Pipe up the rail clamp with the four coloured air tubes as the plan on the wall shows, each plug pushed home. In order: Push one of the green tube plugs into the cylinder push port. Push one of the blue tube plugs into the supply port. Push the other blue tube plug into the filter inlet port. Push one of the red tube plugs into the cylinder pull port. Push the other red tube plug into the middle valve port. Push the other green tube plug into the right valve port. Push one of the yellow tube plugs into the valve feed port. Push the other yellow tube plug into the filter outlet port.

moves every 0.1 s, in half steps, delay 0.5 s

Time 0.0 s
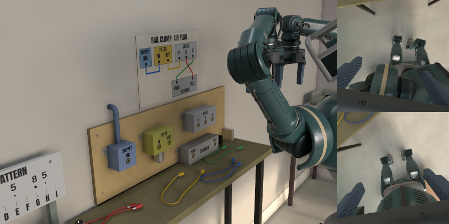C516 R609567561500600499587500549110e679527584 L576561519500600500587500549110e549529452

hold
B502499505
B508498517
B515496534
B522494549
B526493560
B529492566
B530492567
B528493562
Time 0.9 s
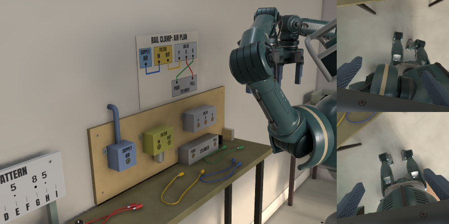C516 R605567562500600499585500553110e674527589 L575560518500600500585500553110e550529450

B524494554
B518495542
B511497526
B504499510
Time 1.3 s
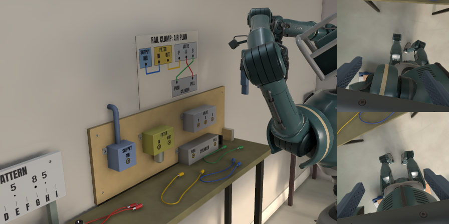C516 R590567566501600499573500569110e652527605 L569561517500600500573500569110e558530445

hold
hold
hold
hold
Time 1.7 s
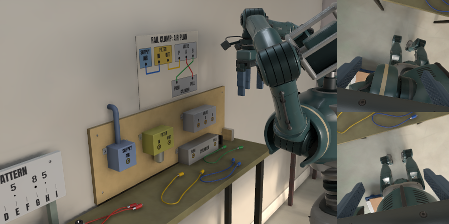C516 R579567567501600499563500578110e636527614 L564561515500600500563500578110e564530442

R499518520502510502460
R501540544503524504460
R503560566505536505460
R504572583507542507460e541514538
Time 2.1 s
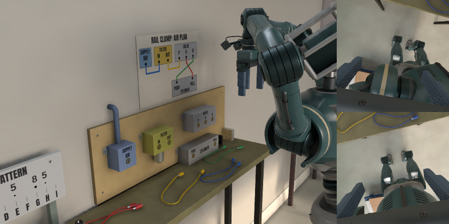C516 R579567566501600499563500578110e636527614 L565561514500600500563500578110e564529442

R504576586509546507460
R506576586509546507460
R505578588509546505460
R505578590511546504467e520518525
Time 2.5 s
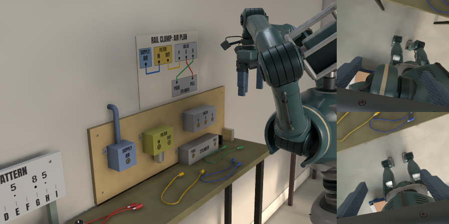C516 R579575575498600502575500566090e640529619 L565561515500600500563500578110e564529442

R507578588511548502500e515514520
R507576588511548502500e509518519
R507576588511546502500e501520518
R507576588512546500500
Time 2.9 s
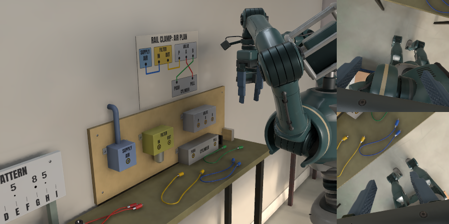C516 R580592594496599510593500537054e647533627 L565561514500600500563500578110e564530442

R508576588512546498500e489540530
R508576588510546498500e489566546
R508576588510546498500e490580550
R508578588512546496500e486574539
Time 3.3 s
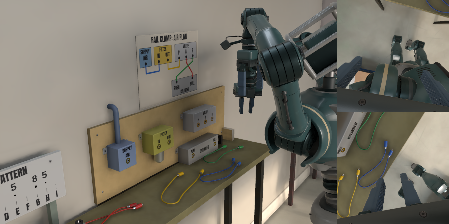C516 R582610614500598518600500501030e649537632 L565561514500600500563500578110e564530442

R510578585512546496500e485570531
R510576585510546496500e486572529
R510576585509546494500e481570521
R510576584509546492500
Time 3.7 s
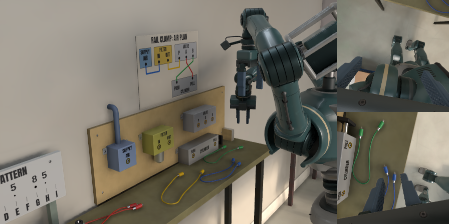C516 R583627633509597524594500466030e647550641 L565561515500600500563500578110e564529442

R508564572507540493500
R505550556505532495500e481552505
R505538540504522497500e491546506
R505526528502516498500e490528502
